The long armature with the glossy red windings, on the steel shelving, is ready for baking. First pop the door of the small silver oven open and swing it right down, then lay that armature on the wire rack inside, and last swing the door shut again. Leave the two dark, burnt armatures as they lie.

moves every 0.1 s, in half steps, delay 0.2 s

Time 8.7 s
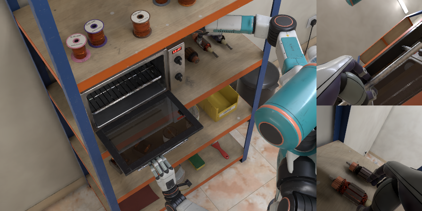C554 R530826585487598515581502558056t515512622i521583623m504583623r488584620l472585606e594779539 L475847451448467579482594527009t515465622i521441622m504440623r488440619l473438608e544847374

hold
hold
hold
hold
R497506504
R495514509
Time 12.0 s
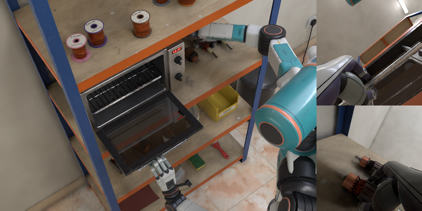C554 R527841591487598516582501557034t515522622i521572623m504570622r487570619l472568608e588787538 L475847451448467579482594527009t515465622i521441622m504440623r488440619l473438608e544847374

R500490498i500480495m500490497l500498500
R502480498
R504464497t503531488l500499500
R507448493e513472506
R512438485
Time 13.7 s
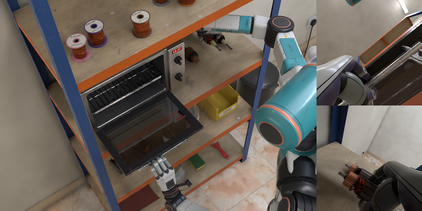C554 R530825586487598516582501557033t516522622i521571623m504569623r487568619l472566608e594779539 L475847451448467579482594527009t515465622i521441622m504440623r488440619l473438608e544847374

R502494498
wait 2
R503494494500496500500
R504492488500490500500
R507490479498482500500
R510488471498474500500
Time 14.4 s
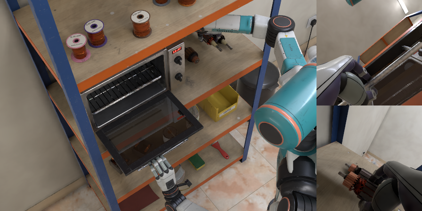C554 R530825584487598516580501560033t516522622i521571623m504569623r487568619l472566608e595778540 L475847451448467579482594527009t515465622i521441622m504440623r488440619l473438608e544847374

R513488463498468500500
R514486457496464499500
R514484455496464499500
R514486455498464498500
R514488455498462498500
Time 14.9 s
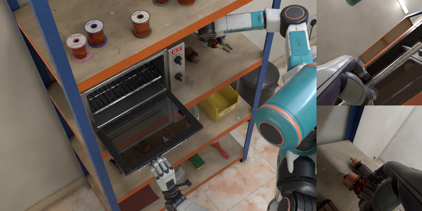C554 R533823573483598508556502583033t516522622i521571623m504569623r487568619l472566608e607763539 L475847451448467579482594527009t515465622i521441622m504440623r488440619l473438608e544847374

R514486455496462497500
R514484457496462497500
R512486457498462498500
R512486457498464498500
R512486457498464498500
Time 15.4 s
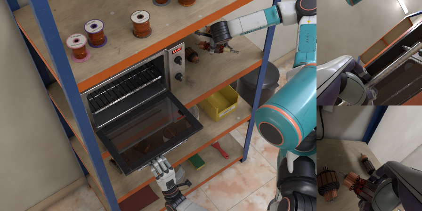C554 R537820561484599501522503598033t516522622i521571623m504569623r487568619l472566608e617749534 L475847451448467579482594527009t515465622i521441622m504440623r488440619l473438608e544847374

R508486455498462498500
R502486450498462498500
R489490442498462500500t502531488r501495499
R476492434498462500500
R461494426498464500500
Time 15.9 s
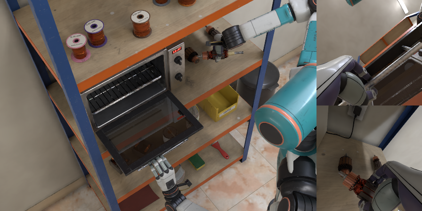C554 R537818548487599495489504599033t516522622i521571623m504569623r487568619l472566608e624741530 L475847451448467579482594527009t515465622i521441622m504440623r488440619l473438608e544847374

R452494419498464502500
R448496417498462502500 L500500500
R448496417498462502500
R448496419498462502500
R446494418498462502500
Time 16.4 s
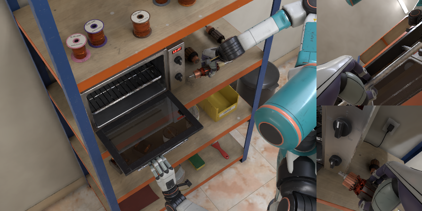C554 R523818523490599488451505587033t516522622i521571623m504569623r488568619l472566608e617748534 L474848451448467579482594527009t515465622i521441622m504440623r488440619l473438608e544847374

R446494416498462500500
R446496418500464502500
R443494428503472506500
R440488438507478509500
R434484453514488516500e416592493
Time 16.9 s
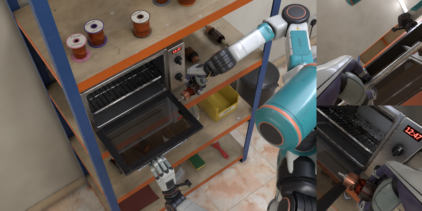C554 R509818504492599486427504569033t516522622i521571623m504569623r488568619l472566608e601772540 L474848451448467579482594527009t515465622i521441622m504440623r488440620l473438608e544847374

R428480466519500523500
R427476472521506527500
R426476476523508527500
R426478478525508527500
R424478478527508528500
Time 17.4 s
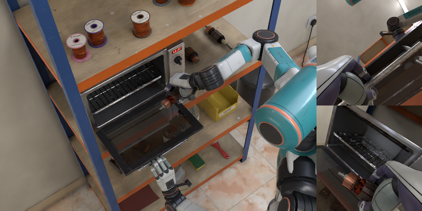C554 R488814495472596503428477566033t516522622i521571623m504568623r488568619l472566608e576795534 L474848451448467579482594527009t515465622i521441622m504440623r488440619l473438608e543847374

R424478478527510528500
R424478478527510528500e429526458
R424480478527508526500e433518459
R426480482527508526500e439514458
R433482489523508521500e450510463
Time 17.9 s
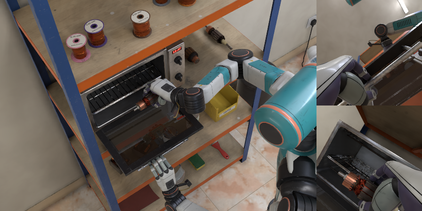C554 R466808490451582529444445561032t516522622i521570623m504568622r488567619l472566608e555805522 L474847451448467579482594527009t515465622i521441622m504440623r488440619l473438608e543847374

R439484500520508519500e461504471
R449490518513506512500e478498485
R459494533507506507500e490494497
R466496544503506504500 L502498500500498500500
R470496546502504502500t501532488i499483496m501493498
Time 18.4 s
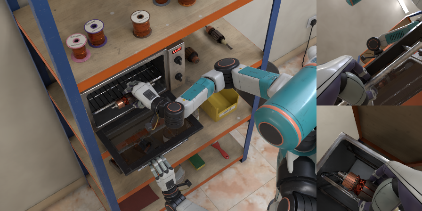C554 R449806492443569545457428555032t516522622i521570623m504567622r488567619l472566608e545805515 L474848451448467579482594527009t515465622i521441622m504440623r488440620l473438608e543847374

R474496545500504500500
R476498543496504499500
R479500536492502497500
R482500528491502493500
R487500521489502491500
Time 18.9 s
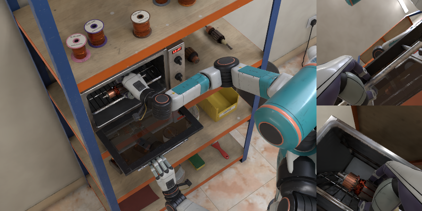C554 R441807504446570546458430558032t515522622i521570623m504567623r488567619l472566608e545804515 L474848451447467578482594527009t515465622i521441622m504440623r488440620l473438608e544847374

R492498513487500492500
R497498508491500495500
R499496506495500495500
Rt503532488
hold
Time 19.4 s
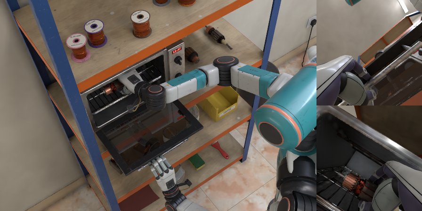C554 R438808508451578540454438564032t515522622i521570623m504568623r488567619l472566608e544803515 L474848451447467578482594527009t515465622i521441622m504440623r488440619l473438608e544847374

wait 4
R504494499
hold
hold
R502496498t504532488r500496499
R502500500t503525492i499487497m500495498r500497499
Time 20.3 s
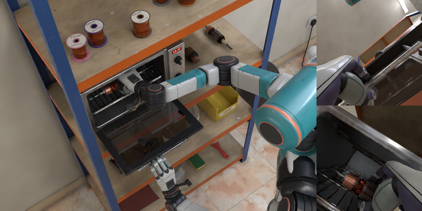C554 R439808508451578540454439564032t515522622i521570623m504568623r488567619l472566608e544802515 L474848451447467578481594527009t515465622i521441622m504440623r488440619l473438608e544847374

Rt501509498i500496499m500498499r500499500e499494504
R500498500t499500500i500501500m500501500r500501500
R500494500t499500500l500501500
R500494500m500501500r500501500
R500496502t500501499i500501500r500501500l500502500
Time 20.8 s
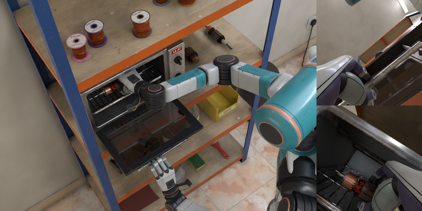C554 R438808509451578540454438564037t515519622i521572623m504569623r488568619l472566608e544802516 L474847451447467578481594527009t515465622i521441622m504440623r488440620l473438608e544847374

R500496502t500500499i500502500m500501499r500503500l500503500
R500498502t500498499i500504500m500503499r500504500l500505500
Rt500498499i500503500m500504500
R502498498504500503500i500501500m500502500
R505496495507500505500i500499500
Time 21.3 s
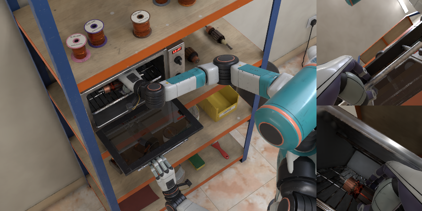C554 R438808509451578539454439564044t515515622i521575623m504573622r488572619l472571608e544801516 L474848451447467578481594527009t515465622i521441622m504440623r488440619l473438608e544847374

R507496491513500510500t499501500i500498500
R510496487517500512500
R512496483519500513500m500501500r500501500l500501500
R513496479519500513500t500502500i500501500r500503500l500504500
R518498470513498510500t501503500m500502500l500506499
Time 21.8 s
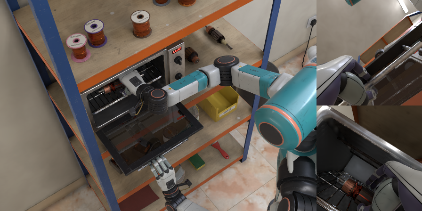C554 R440806507444567549460427555043t514516621i521574623m504574622r488573619l472572608e545804516 L474847451447467578481594527009t515465622i521441622m504440623r488440619l473438608e544847374

R525498463507498505500
R530498457504498503500i500501500
R532498454e499504496
R532498454500498500500t500501500
R530498457
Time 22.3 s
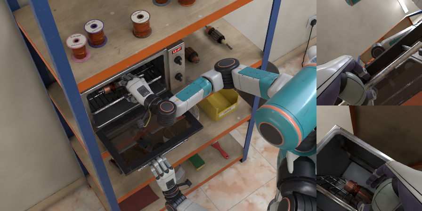C554 R447805496440561552463421549042t515518621i521575623m504576622r487576619l472578607e546806515 L474848451447467578481594527009t515465622i521441622m504440623r488440619l473438608e544847374

R522500469500498500500
R513498479
R506498489
hold
hold
